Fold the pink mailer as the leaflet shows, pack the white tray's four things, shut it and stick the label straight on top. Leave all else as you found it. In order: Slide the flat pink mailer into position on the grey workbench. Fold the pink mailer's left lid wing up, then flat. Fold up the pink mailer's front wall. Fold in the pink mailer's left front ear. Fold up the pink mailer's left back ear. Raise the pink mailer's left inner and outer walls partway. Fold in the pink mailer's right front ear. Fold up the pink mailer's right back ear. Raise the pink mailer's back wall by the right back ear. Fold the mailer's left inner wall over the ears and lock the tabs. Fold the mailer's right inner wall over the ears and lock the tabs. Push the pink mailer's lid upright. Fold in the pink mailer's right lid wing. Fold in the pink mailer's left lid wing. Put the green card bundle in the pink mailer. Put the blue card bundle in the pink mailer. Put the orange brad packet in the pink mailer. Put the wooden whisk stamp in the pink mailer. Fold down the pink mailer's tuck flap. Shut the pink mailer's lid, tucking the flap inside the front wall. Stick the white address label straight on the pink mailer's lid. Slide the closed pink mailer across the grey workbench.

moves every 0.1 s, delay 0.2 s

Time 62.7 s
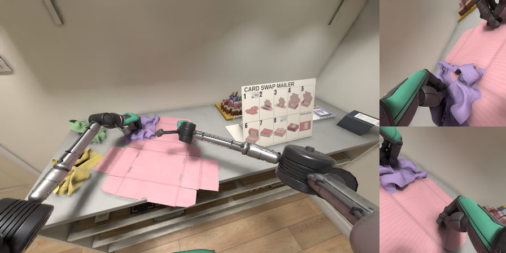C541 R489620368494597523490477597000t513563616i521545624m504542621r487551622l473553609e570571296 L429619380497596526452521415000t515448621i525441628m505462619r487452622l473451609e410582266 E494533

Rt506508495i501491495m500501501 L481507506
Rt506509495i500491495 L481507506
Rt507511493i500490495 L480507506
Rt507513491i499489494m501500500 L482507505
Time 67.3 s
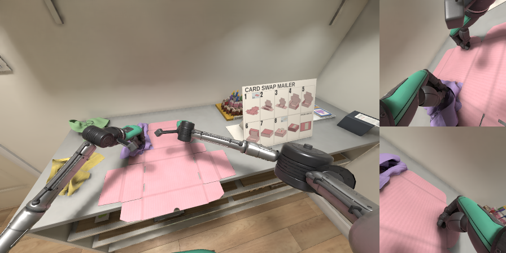C541 R489620369497598522490478597000t512565614i520537618m505540619r487552622l473553609e570570296 L444614349499598519465517408000t513448621i523443628m505463619r487452622l473451609e403591244 E494533

R502511502 L501498511500495510500
R500500503499500500500 L501498512501501512500
R498490504500499500500 L500497512502507511500m500499500
R495480503501498500500t507512492i499491495 L500497509502512508500t506478487i495529488m500498502
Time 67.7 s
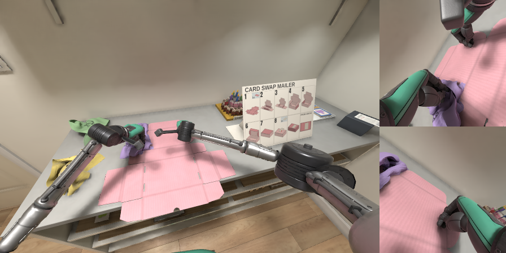C541 R489620368498598521490479597000t512565614i520538619m505540619r487552622l473553609e569569296 L444613352488597519469514406000t514447621i524443628m505462619r487452622l473451609e405591248 E494533

R487479497501493499500t506510494i499490495m500501501 L499498505501515506500t504485492i495524490m500496503
R477487493501486498500 L499498503501516505500t504486493
R470495493501482498500e491493505 L499498504501516504500t505481490i494526489m500497502
R468499494500481498500t506508495i499489494m500501501e489493506 L499499504501516504500t505478487i493527488m500498501
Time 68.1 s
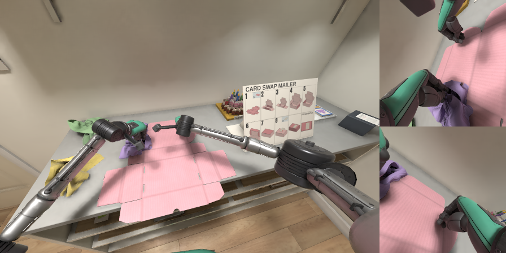C541 R485613368497598521483478596000t513566614i520543622m505540620r487551622l473553609e568567296 L443612354480595524451511413000t514448621i525443627m505462619r487452622l473451609e403587250 E494533

R467499494500480498500t505507496i499489494e487493505 L499500503501512503500t505474484i492529487m500499501
R468499493501480498500t506508495e486494505 Lt506473482i493531485
R469498493501481498500t506509494i499489494 Lt505480488i495527488m500498502
R469500493501482498500t506510494 Lt504487493i495522491m500496503
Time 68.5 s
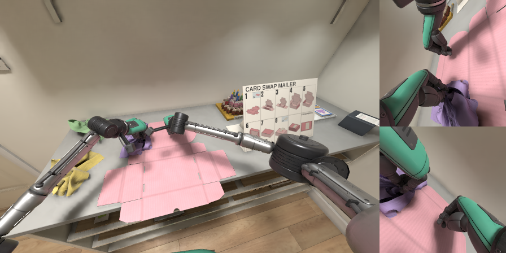C541 R472613365494598521456479587000t513566614i520543622m505540620r487551622l473553609e563564298 L443611356480594529435510424000t513447621i524444627m505462619r487452622l473451609e400584250 E494533

R474504495500486498500i499488494 Lt504491496i496520493m499495504
R481509497500492499500
R487513498t505508495i499489494
R489515498500499501500t505505497i499490495m500502501
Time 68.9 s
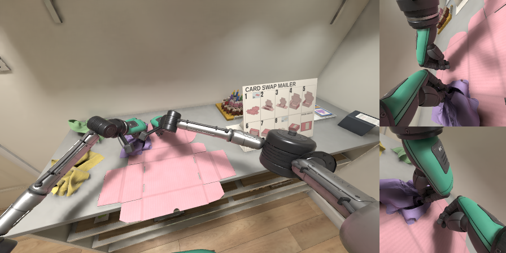C541 R460613363493598520437480575000t513566614i520544623m505541620r487551622l473553609e556563300 L443611356480594529435510424000t514448621i527445627m505462620r487452622l473451609e400584251 E494533

R493514498t505506497
R497513499t506508495i499489494m500501501
R499511500t506509494i499488493
R500511500
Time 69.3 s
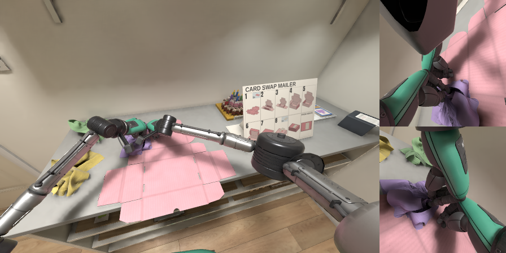C541 R456619362492598520436480574000t513566614i520544623m505541620r487551622l473553609e553565298 L443611356480594529435510424000t514448621i527447626m505462620r487452622l473451609e400585251 E494533

R501514499t506511492i499488493m500500501
R502516499t506513491i499487493m500499500 L500501501
R502519498
R502522498t506510494i499490495m500501500
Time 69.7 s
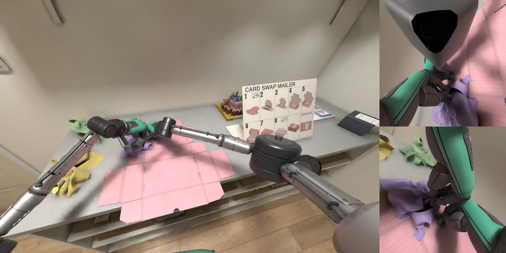C541 R455620363490597521436478574000t513566614i520541621m505540620r487551622l473553609e552566299 L443611356480594529435510424000t514448621i527447626m505462620r487452622l473451609e400585251 E494533

Rt506506497i499493497m500502501
R503523498t506507495i499492496
Rt506511493i499490495m500500501
Rt506513491i498489494m500499500
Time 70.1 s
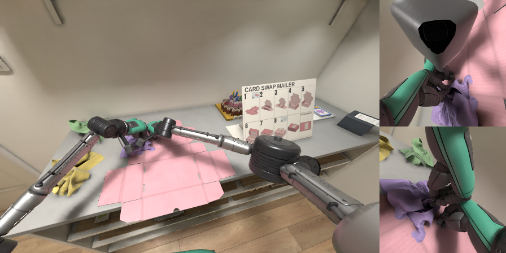C541 R455620363490597521437477574000t513566614i521541621m505540620r487551622l473553609e551566299 L443611356480593529435510424000t514448621i527447626m505462620r487452622l473451609e400585252 E494533

hold
Rt506509495i499492496m500501501
Rt506507496i499493497m500502501
Rt506508495 L499502502
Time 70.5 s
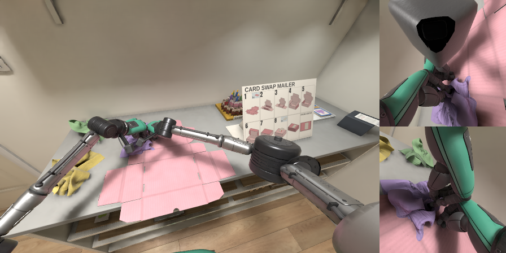C541 R455620363489597521436477574000t512566614i520540620m505540620r487551622l473553609e552566299 L443611356480593529435510424000t514448621i527447626m505462620r487452622l473451609e400585252 E494533

Rt506510493i499492496m500501500
Rt506512492i499490495m500500501
Rt506513491i499489494m500499500
hold
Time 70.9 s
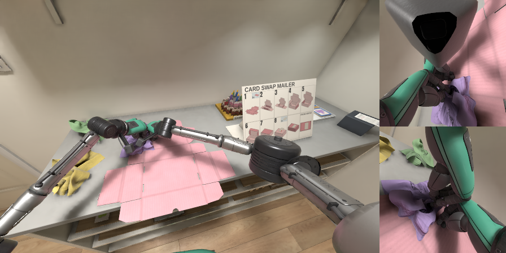C541 R455620363489597521436477574000t513566613i520540621m505540619r487551622l473553609e552566299 L443611356480593530435510424000t514448621i527447626m505462620r487452622l473451609e400585252 E494533

Rt506508495i499492496m500502501
R504522500i499493497
Rt507509494i499492496m500501501
Rt506512492i499490495m500500501
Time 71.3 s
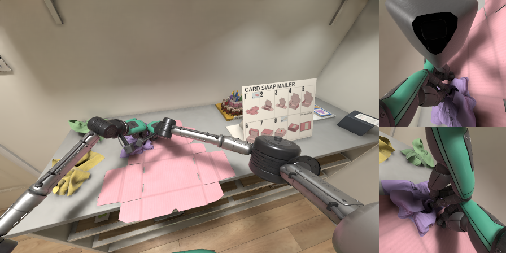C541 R455620363489597520436478574000t512566613i520540620m505540620r487551622l473553609e552566299 L443611356480593530435510424000t514448621i527447626m505462620r487452622l473451609e400585252 E494533

Rt506511493
Rt506510494i499492495m500501500
Rt506507496i499493497m500502501
Rt506510494i499491496m500501501
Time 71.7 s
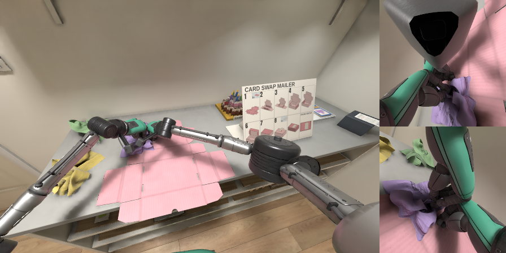C541 R455620363489597520436478574000t513566613i520540621m505540620r487551622l473553609e551566299 L443611356480593530435510424000t514448621i527447626m505462620r487452622l473451609e400585252 E494533

Rt506513491i499490495m500499500
Rt506509494i499491495m500501501
Rt506505497i499493496m500502501 L499502503499500500500
Rt506506497
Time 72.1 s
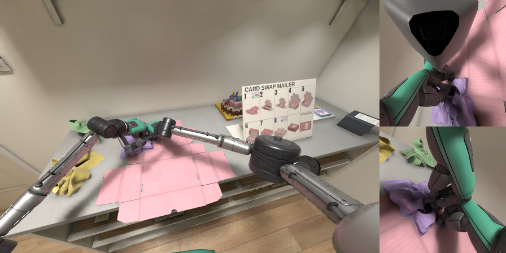C541 R455620363489597521436477574000t512567613i520540621m505540620r487551622l473553609e551566299 L443611356480593530435510424000t514448621i527447626m505462620r487452622l473451609e400585252 E494533

Rt506512492i499490495m501500500
Rt506513491i499490495m500499500
hold
Rt505512492 L499502502
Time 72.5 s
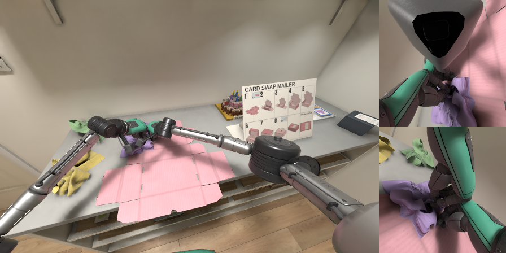C541 R455620363489597520436478574000t515567613i520540620m505540619r487551622l473553609e552566299 L443611356480594529435510424000t514448621i527447626m505462620r487452622l473451609e400585252 E494533

Rt506507496i499492496m500501501
Rt506505497i499494497m500502501
Rt506506497
Rt506509494i499492496m500501500
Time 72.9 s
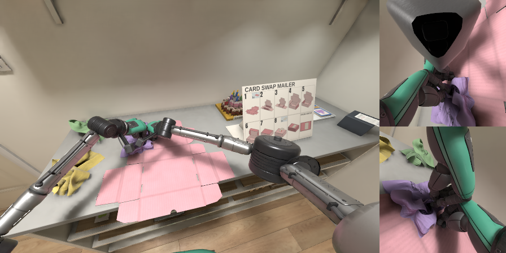C541 R455620363490597520436478574000t512567613i520539620m505540620r487551622l473553609e551566299 L443611356480594529435510424000t514448621i527447626m505462620r487452622l473451609e400585252 E494533

Rt506512492i499490495m500499500
hold
Rt507511492m500500501
Rt506505497i499495497m500502501
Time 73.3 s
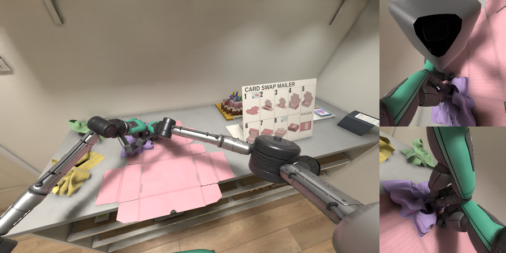C541 R455620363490597520436478574000t512568613i520539620m505540620r487551622l473553609e551566299 L443611356480594529435510424000t514448621i527447626m505462620r487452622l473451609e400585252 E494533

Rt506505498i499495498
Rt506509495i499493497m500501500
Rt506511492i499492496m500499500
Rt506508494i499493497m500500501
